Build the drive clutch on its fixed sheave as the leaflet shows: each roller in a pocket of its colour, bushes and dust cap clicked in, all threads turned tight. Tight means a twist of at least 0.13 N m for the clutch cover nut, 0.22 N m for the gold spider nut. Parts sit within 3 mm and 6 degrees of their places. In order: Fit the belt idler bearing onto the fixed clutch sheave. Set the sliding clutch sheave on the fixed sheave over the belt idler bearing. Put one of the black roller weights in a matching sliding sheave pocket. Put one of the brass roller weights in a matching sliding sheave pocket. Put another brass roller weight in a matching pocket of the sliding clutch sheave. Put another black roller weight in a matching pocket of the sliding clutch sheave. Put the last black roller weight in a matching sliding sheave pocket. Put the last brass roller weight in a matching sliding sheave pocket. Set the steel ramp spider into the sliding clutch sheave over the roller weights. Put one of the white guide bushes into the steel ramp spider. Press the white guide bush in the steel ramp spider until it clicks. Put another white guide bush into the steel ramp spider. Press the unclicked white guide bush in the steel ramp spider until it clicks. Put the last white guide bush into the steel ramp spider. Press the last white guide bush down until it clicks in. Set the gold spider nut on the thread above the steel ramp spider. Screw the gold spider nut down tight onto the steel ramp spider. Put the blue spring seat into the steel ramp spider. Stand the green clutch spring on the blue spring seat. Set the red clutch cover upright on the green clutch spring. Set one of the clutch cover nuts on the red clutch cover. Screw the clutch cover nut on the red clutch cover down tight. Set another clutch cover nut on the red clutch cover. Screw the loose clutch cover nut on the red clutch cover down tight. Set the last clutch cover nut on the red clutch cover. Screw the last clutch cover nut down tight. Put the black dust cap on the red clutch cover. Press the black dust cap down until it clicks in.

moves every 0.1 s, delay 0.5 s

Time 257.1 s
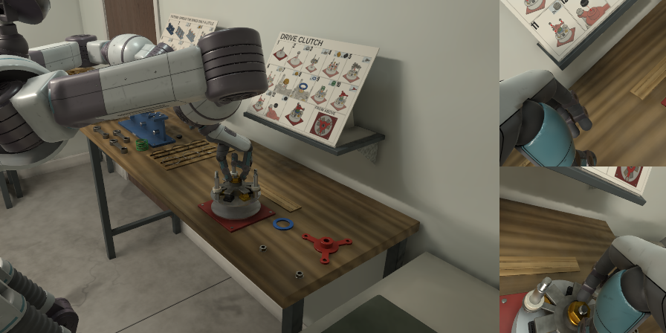C525 R492646542501600501600499495012t509535652i525578655m508556578e495543442 L459626601497600500407498462029t521467653i533418655m509418655e344576664

Rt508497501i498506500m500498509
Rt504501501i500501501m500500507
Ri500498501m500500505
hold
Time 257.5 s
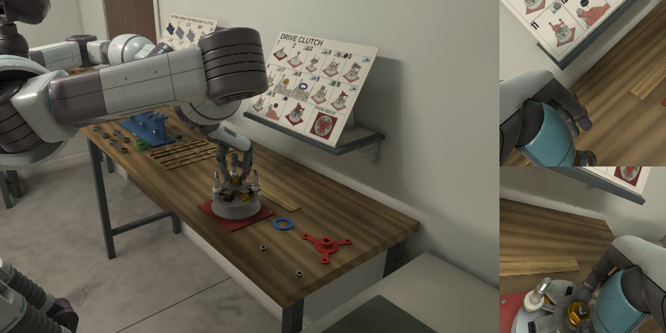C525 R492646541501600501600499494018t513531652i524582655m508556581e495543442 L459626601498600500407498462029t521467653i533418655m509418655e344576664

Rm500500502
R500493500500501500500
R500482499500502500500
R501470498m500500501
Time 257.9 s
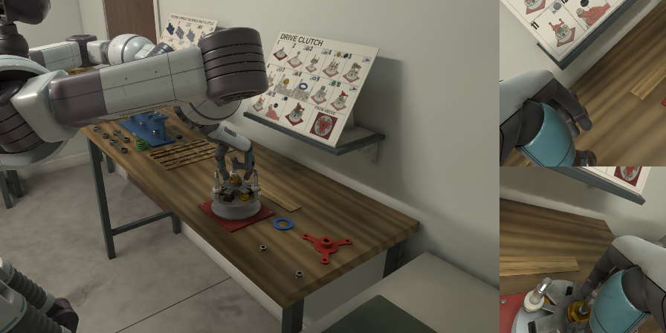C525 R492646541501600501600499494022t521528653i523588655m508554591e495543442 L459626601498600500407498462029t521467653i533418655m509418655e344576664

R502462497499499500500
R510463492499494500500e490489470
R521470485500488500500
R529484479500484501500
R532495477500482501500
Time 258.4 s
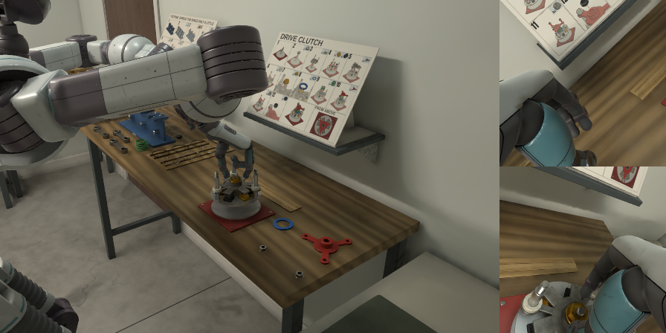C525 R492640541501600501600499492022t521528653i523587655m509554592e494540441 L459626601497600500407498462029t521467653i533418655m509418655e344576664

R530506479500481500500
R528513482500481500500
R525520483500482500500
R524524484500482500500e489527467
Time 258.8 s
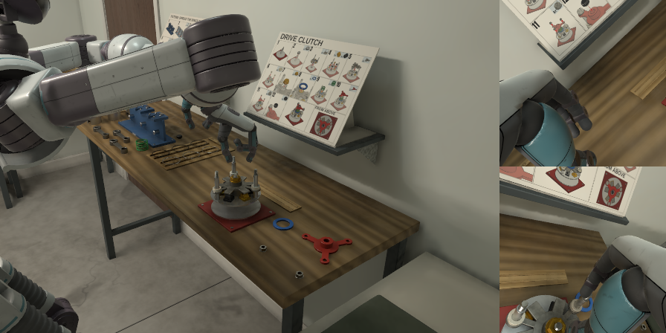C525 R499627536500600501600500507022t521528653i523587655m509554593e489538424 L459626602498600500407498462029t521467653i533418655m509418655e344576664

R523528484500482500500
R521530485500481500500
R520533486500481500500
R518535487500482500500
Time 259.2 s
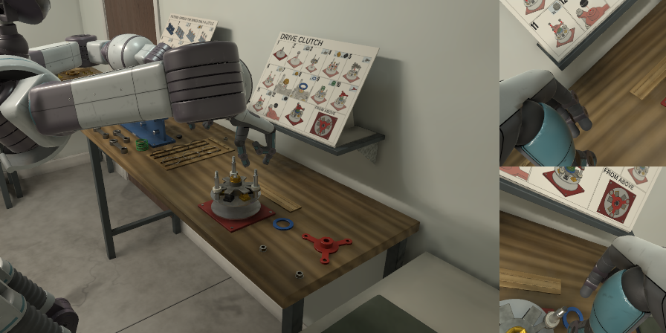C525 R510630529500600500595500530022t521528653i523587655m509554593e484546407 L459626601498600500407498462029t521467653i533418655m509418655e344576664

R517536488500482500500
R516535489501483501500
R514530490501485501500
R511523492500489500500e499507499
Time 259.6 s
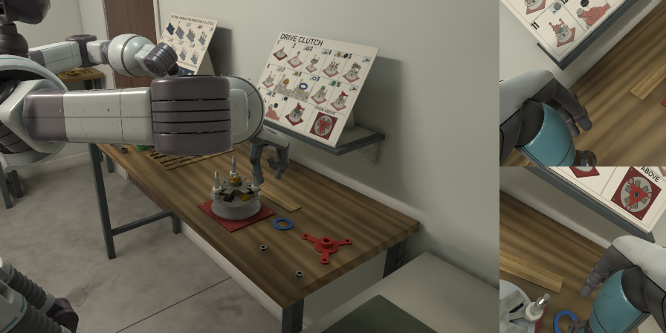C525 R519642523500600499584501554022t521528653i523587655m509554593e480555398 L459626601498600500407498462029t521467653i533418655m509418655e344575664

R507513495500493500500
R502506498500497500500
R501500500
hold
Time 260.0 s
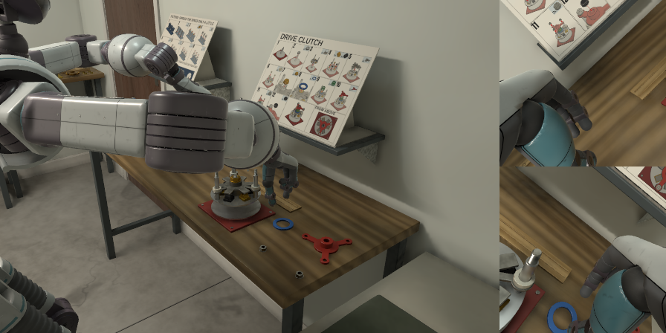C525 R526656518499600499569501573022t521528653i523587655m509554593e479558396 L459626601498600500407498462029t521467653i533418655m509418655e344575664

hold
hold
Rt500497500i499503500
Rt501494500i499507499
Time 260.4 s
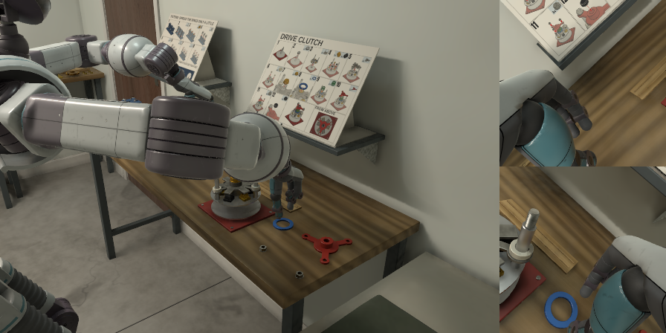C525 R528660516499600499562501578022t521528653i523587655m509554593e480560396 L459626601498600500407498462029t521467653i533418655m509418655e344576664

Rt501491500i499510499
Rt500489500i499511500
Rt500489500i500511500
Rt500492500i500507500
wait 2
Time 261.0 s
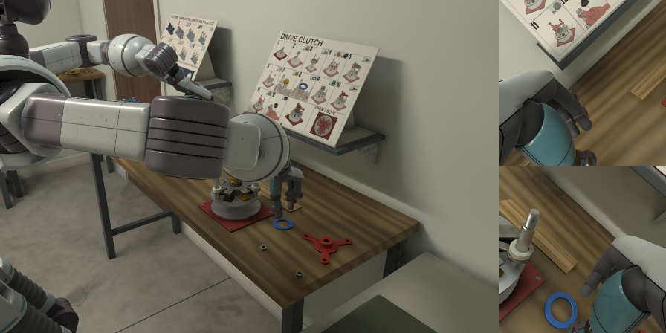C525 R528660516499600499562501578030t521523653i522593654m509554593e480560396 L459626601497600500407498462029t521467653i533418655m509418655e344576664

hold
hold
R500504503
R500511506
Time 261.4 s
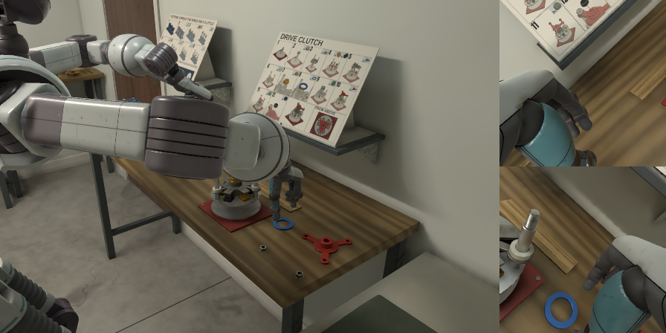C525 R528660516499600499562501578046t521513653i522604655m509554593e480560396 L459626601497600500407498462029t521467653i533418655m509418655e344576664

R499519509
R499525510500499500500
R500524508
R500519504
R500511501
R500505500
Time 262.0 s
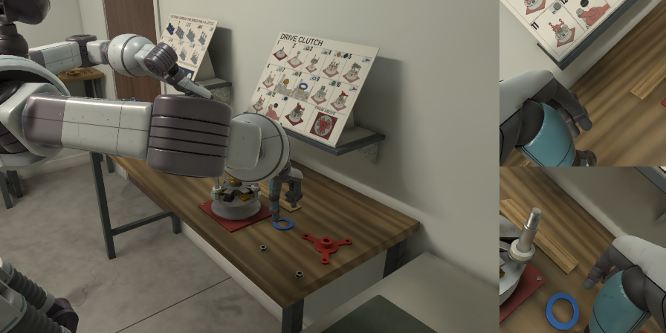C525 R528664518499600499562501578047t521512653i521604654m509554593e482560399 L459626601498600500407498462029t521467653i533418655m509418655e344576664

hold
hold
hold
R500501500
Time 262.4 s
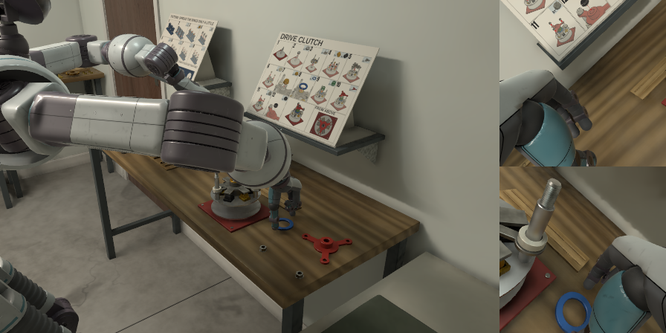C525 R528672521499600499561501579047t521512653i521604654m509554593e485561404 L459626602497600500407498462029t521467653i533418655m509418655e344576664

R500504500
R500500500
hold
Ri500501500
hold
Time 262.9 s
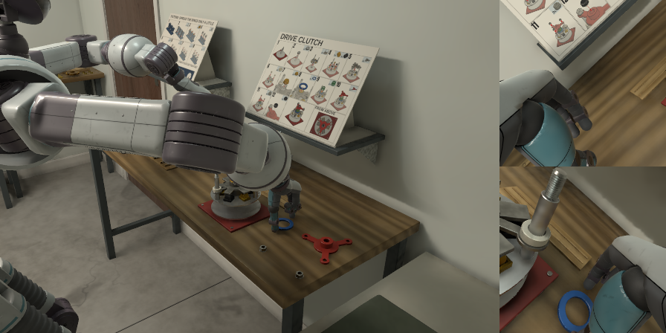C525 R528673521500600499561501579047t521512653i521604654m509554593e485561404 L459626601498600500407498462029t521467653i533418655m509418655e344576664

hold
hold
Rt500501500i500499500
R500500499t500505500i500495500
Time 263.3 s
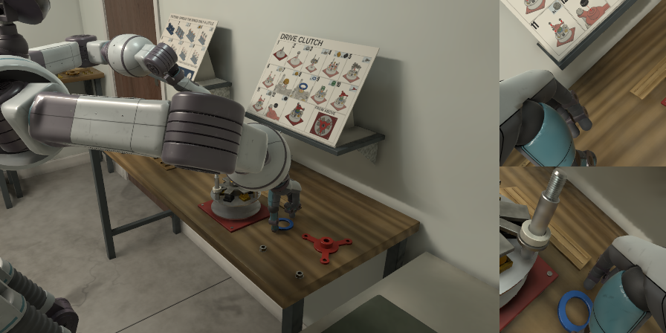C525 R528673521500600499561501579047t522512653i521604654m509554593e485561404 L459626601497600500407498462029t521467653i533418655m509418655e344576664

hold
Rt500505500i500494500
Rt500504500i500495500
Rt500504500i500495500
Rt500504500i500495500
Rt499504500i500495500
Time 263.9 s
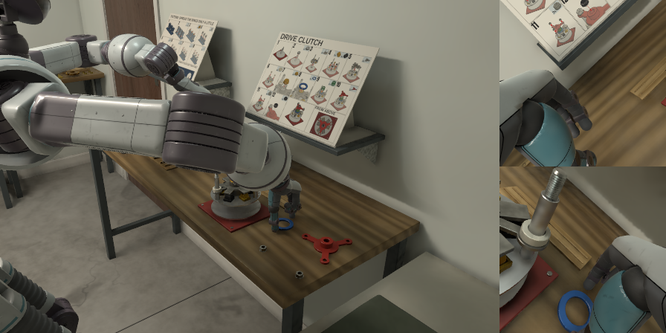C525 R528673521500600499561501579042t522515653i521601654m509554593e485561404 L459626601498600500407498462029t521467653i533418655m509418655e344576664

Rt500504500
Rt500500499i500499500
R500501500t501505499i501495499m500500498
Rm500500497
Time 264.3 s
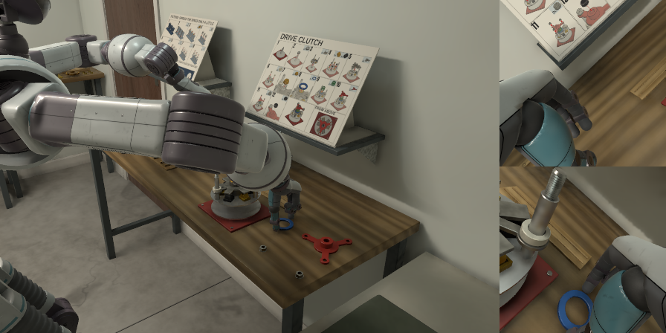C525 R528673521500600499561501579034t522520653i521595654m509554593e485561404 L459626601498600500407498462029t521467653i533418655m509418655e344576664

Rt501505500i501494500m500500496
Rt500505500m500500497
Rm500500497
R500502500t500506500i500494500
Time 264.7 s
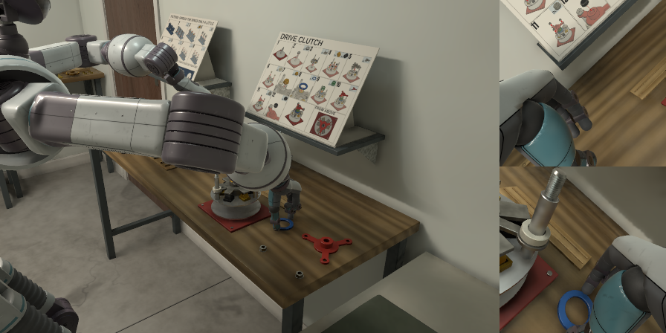C525 R528673521500600499561501579033t521521653i522594654m509554593e485561404 L459626601498600500407498462029t521467653i533418655m509418655e344576664

R500502500i500494499
R500501500t500506499
Rt500507499i501493499
hold
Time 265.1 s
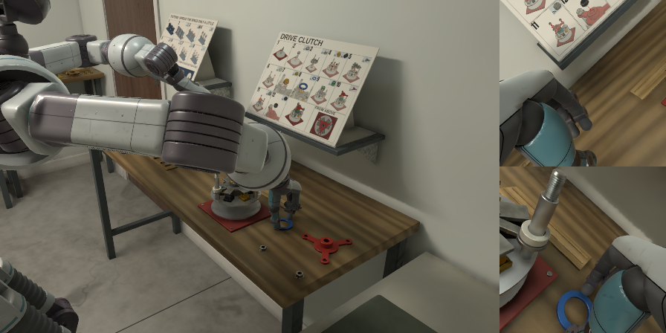C525 R528672521500600499561501579029t521523653i522591655m509554587e485561404 L459626601498600500407498462029t521467653i533418655m509418655e344576664

Rt501505500i501494500m500500499
Rt501506499i501495499
Rt501506499i501495499m500500498
Rt501507499i501494499
R500500500t501508499i501493499m500500498
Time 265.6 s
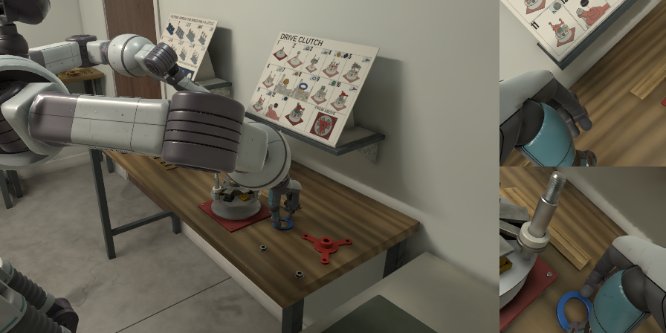C525 R528672521500600499561501579022t521528652i522587654m509554587e485561404 L459626601498600500407498462029t521467653i533418655m509418655e344576664

R500497500t501509499i501492499m500501498
R500491500t501510498i501491498
R500484500
R498475501500499500500t501511497i501489497m500500498
R494467503500498501500t501512497i502488497
R491458505500497501500
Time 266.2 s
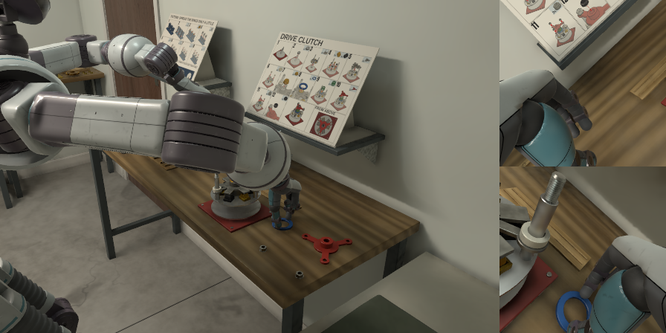C525 R528672521500600499561501579021t522529653i523586654m509554585e485561404 L459626601497600500407498462029t521467653i533418655m509418655e344576664

R488453507500496500500t501514497i502486497m500500498e491489489
R487450508500495500500e491490489
R487449508500495500500t501515497i502485496m500501498e492488492
R485450509499495501500e494487495
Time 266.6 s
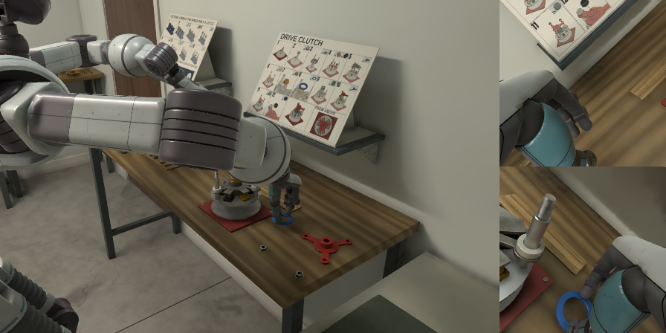C525 R527662521499600499560501580021t521529653i523586654m509555582e483558401 L459626601498600500407498462029t521467653i533418655m509418655e344576664

R482453511499495501500
R475460516500494501500
R467470522500494500500
R460487525500494500500
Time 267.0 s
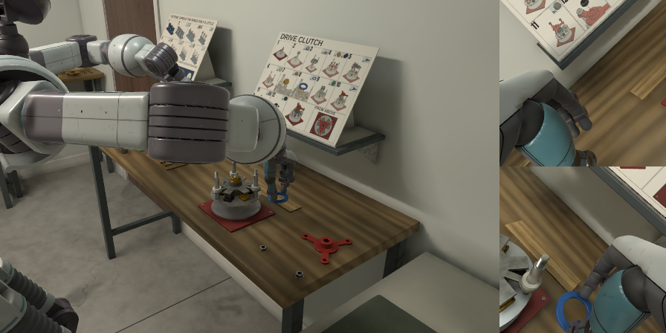C525 R522642524500600500555500583021t521529653i523585654m509555580e479553396 L459626601498600500407498462029t521467653i533418655m509418655e344575664

R457501526500495501500
R460517523500495501500
R467527518500495501500e512501521
R476531511500495501500
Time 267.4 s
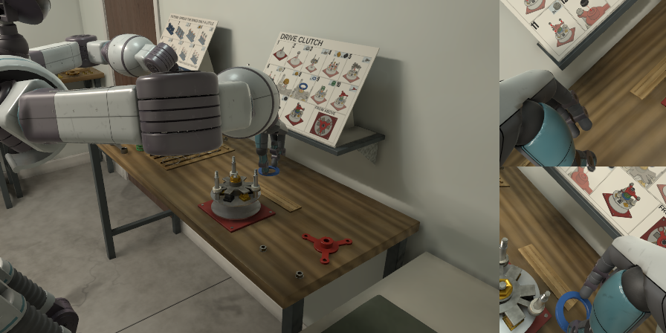C525 R514627529499600499549501587022t521529653i523585654m509556580e478547397 L459626601498600500407498462029t521467653i533418655m509418655e344576664

R485526506
R493516502501498500500
R497507500
hold
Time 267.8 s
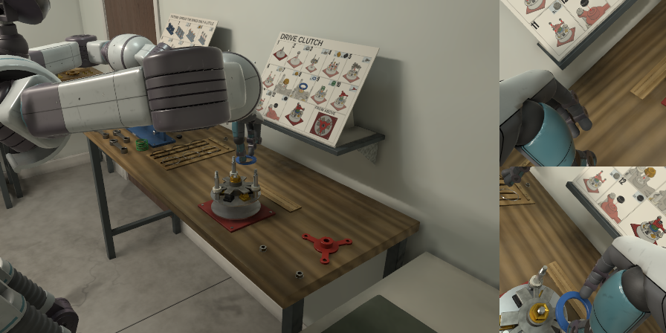C525 R496631539499600498542502591022t521529653i523585654m509556580e482543406 L459626602497600500407498462029t521467653i533418655m509418655e344576664

hold
hold
R503506501501500501500
R504512502502500501500
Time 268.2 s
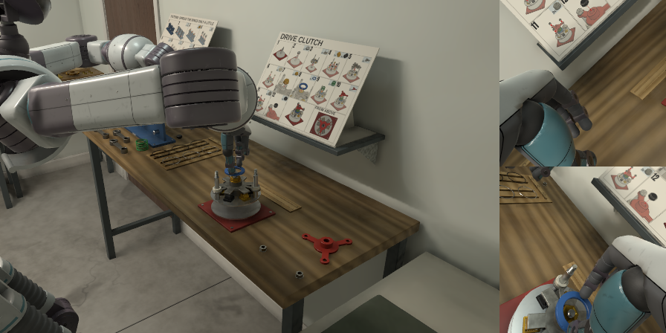C525 R492638541499600499539502592022t521529653i523585654m509556580e484545408 L459626601497600500407498462029t521467653i533418655m509418655e344576664

R503517502
R501517501501500501500
R500515500
R500512500
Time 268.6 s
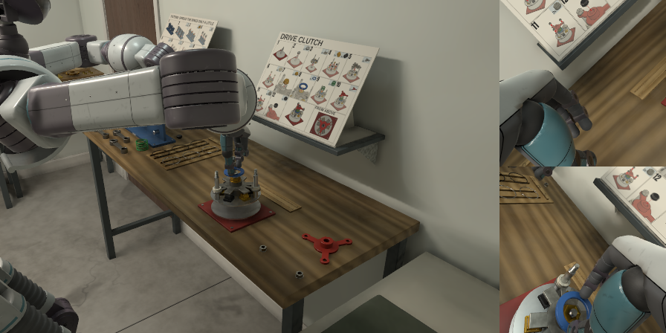C525 R492639541499600499539501592022t521529653i523585654m509556580e484546408 L459626601498600500407498462029t521467653i533418655m509418655e344576664

R500507500
hold
hold
Rm500500499 L491502508500504500500t501502500i500498500m500498500
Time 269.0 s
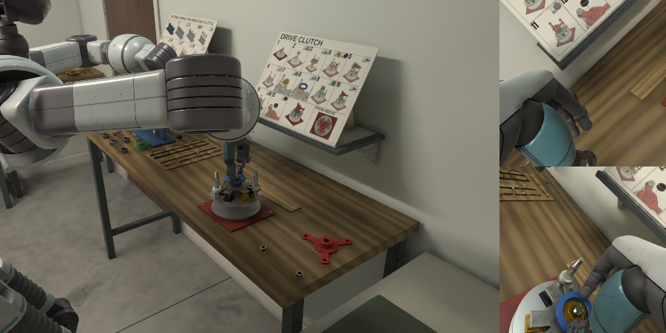C525 R493645542497600501539500592022t521529653i523585654m509556580e485548410 L459626601497600500407498462029t521467653i533418655m509418655e344576664

R500498500t502509498i501493498m500499502 L482505517500508500500t501505500i500494500m500495500
R500488500t501497500i499506500m500500507 L471508527499512500500t500509500i500491500m500491500
R499475501t500488500i498514500m500497511 L465509532499514499500t500510500i500490500m500489500e438503507
R500463500500499499500t500486501i498516501m500498510 L461509536499516499500t500511500i500489500m500489500e431501504
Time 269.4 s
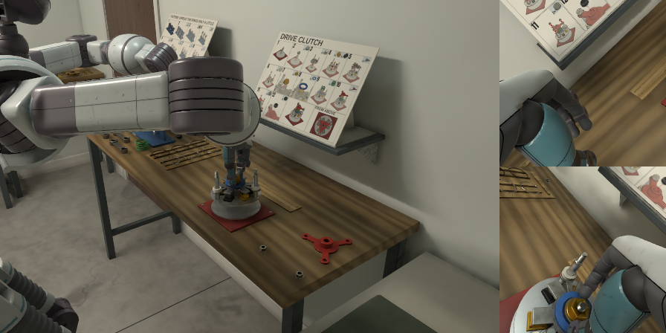C525 R493647542497600501539500592022t521528653i523585654m509556580e486549410 L459626601498600500407498463029t521467653i533418655m509417655e344576664

R504459495500498499500i499511501m500500507e490490486 L461510536499517500500t500510500i500490500m500490500e432501501
R517465483499493500500t500496500i500504500e486499476 L462510536499517500500e436501497
R530479471499487500500e485512470 L462511535499516500500e440501494
R539491464499483500500e486520469 L463510535500516500500e444500492
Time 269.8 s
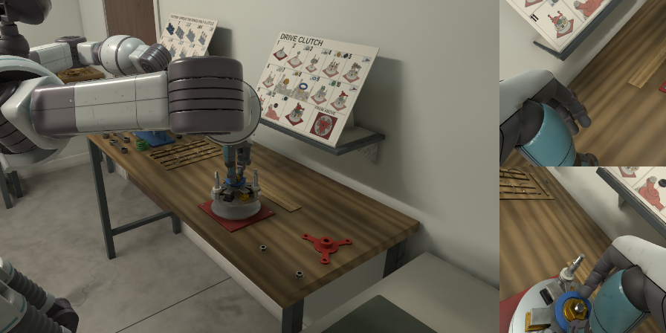C525 R493643542497600501539500592026t522526653i522590654m509555586e485547409 L449629611498600500403498477045t521475653i533409655m509409655e326577666

R542498462500481500500 L463509536500517500500
R541506463499481500500 L462511536499517500500
R541512464499481500500 L462510537499517500500
R539518465499481499500 L462510537499516500500
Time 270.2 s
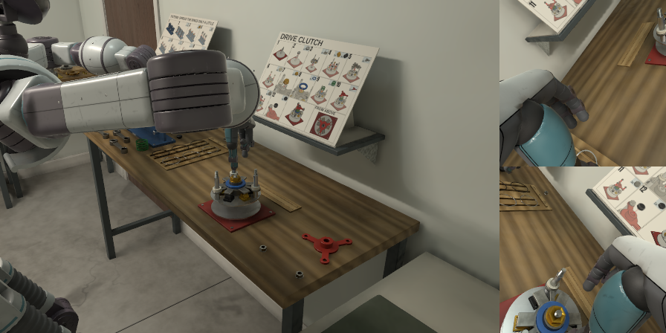C525 R499629536499600501530500595042t521516653i521601655m509555593e479547400 L433633625499600500400499500064t521484653i533400655m509399655e299578665

R537522464499482499500 L462511537499516501500
R534524465499482499500 L463511536499517501500
R530525466499483500500 L463510536500517500500
R524522473499486500500 L463510535500516500500
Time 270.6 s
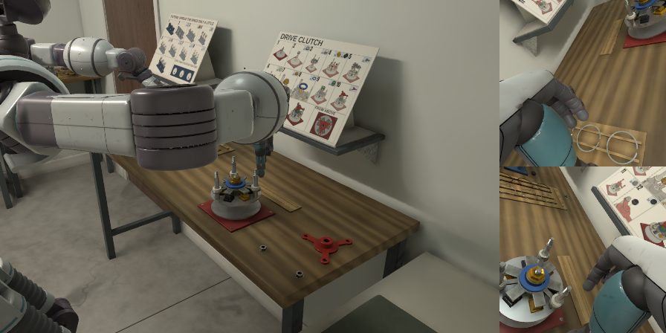C525 R517631519499600501500499600042t521516653i521601654m509555593e476555392 L416637642500600500404500527065t521484653i533399655m509399655e280578661

R517516481499490499500 L465509533499515501500
R509508491499495499500 L472508526499513501500
L481506518500509501500
R500500500 L490503509500505501500
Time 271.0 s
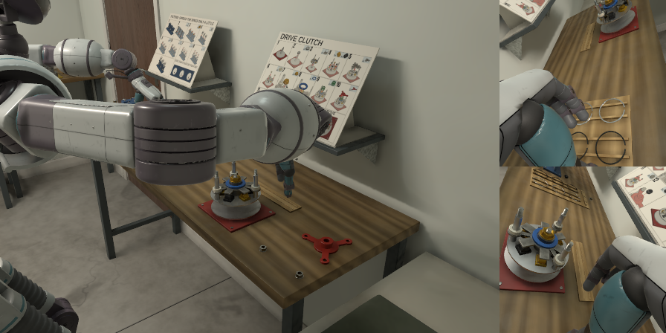C525 R531640505500600501476499597042t521516653i521601654m509555593e477560392 L400641657502600500412501548065t521484653i533399655m509399655e268578656

hold
L500500500
hold
hold
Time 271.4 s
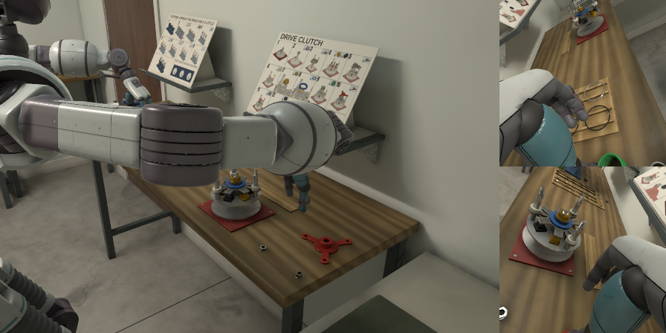C525 R534643502500600500470500595042t521516653i521601654m509555593e478561393 L390644666502600499421502561065t521484653i533399655m509399655e264578654

hold
L500511500
L500522500e504499502
L500535501e504501502
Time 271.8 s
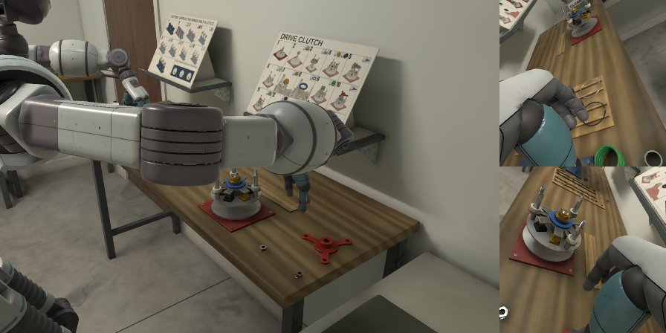C525 R534643501500600500470500595042t521516653i521601654m509555593e478561393 L389644666501600499421501562065t521484653i533399655m509399655e264578654

L501538502501500500500e505506502
L500538501e505509502
L500530500e505506502
L499522500
L500516500
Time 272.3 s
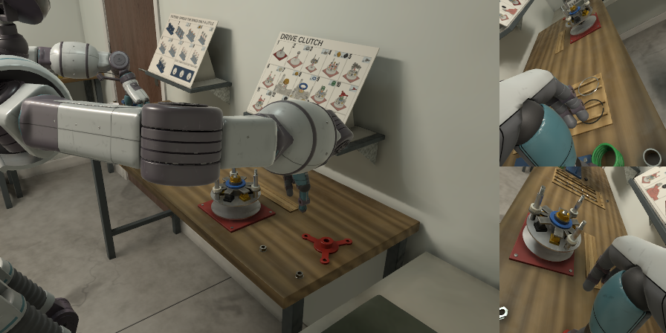C525 R534643501500600500470500595042t521516653i521601654m509555593e478561393 L390652667501600499421501562065t521484653i533399655m509399655e265578655

L500509500
hold
hold
hold
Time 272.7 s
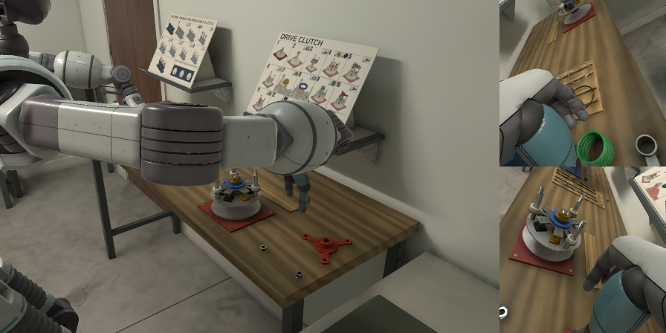C525 R534643501500600500470500595042t521516653i521601654m509555593e478561393 L390664667500600500421501561065t521484653i533399655m509399655e268581656

hold
Lt500495500i500503500m500504500
Lt500494500i500505500m500505500
Lm500505500
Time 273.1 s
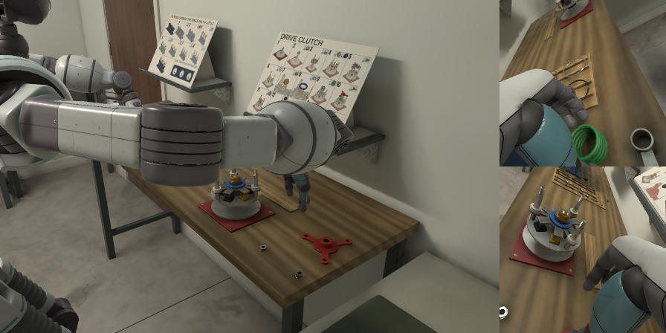C525 R534643501500600500470500595042t521516653i521601654m509555593e478561393 L390667667501600500421501561065t521484653i533399655m509399655e268582656

Lt500496500i500505500m500505500
Lt500497500i500505500m500505500
Lt500497500i500505500m500505500
Lt500497500i500505500m500505500
Lt500496500i500505500m500505500
Lt500501500i501500500m500501500
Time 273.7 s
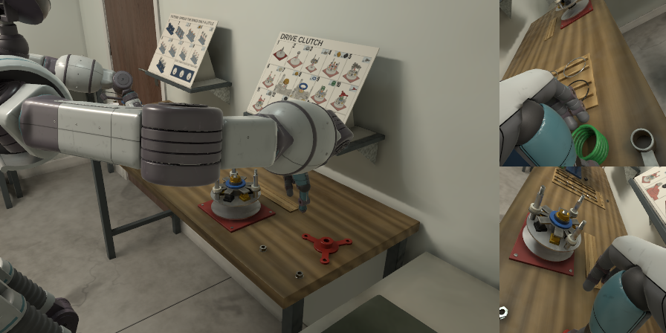C525 R534643501500600500470500595042t521516653i521601654m509555593e478561393 L390667667501600500421501561055t521479653i533404655m509404655e268582656

Lt500496499i500501499m500501499
Lt501491499i500503499m500503499
Lt501488498i499506499m500505498
hold
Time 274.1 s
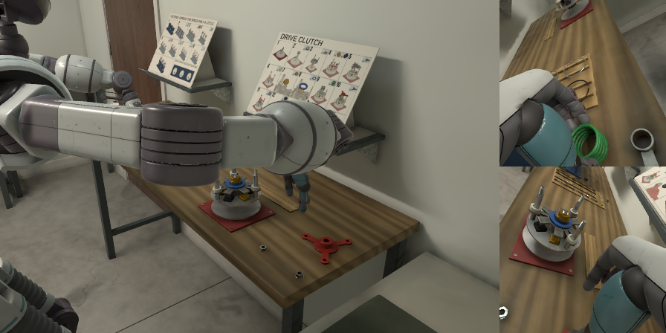C525 R534643501500600500470500595042t521516653i521601654m509555593e478561393 L390667667501600500421501561046t521477653i534410655m509411655e268582656

Lt501489498i499507499m500506498
Lm500506499
hold
Lt500489499
L500494499
L501483498
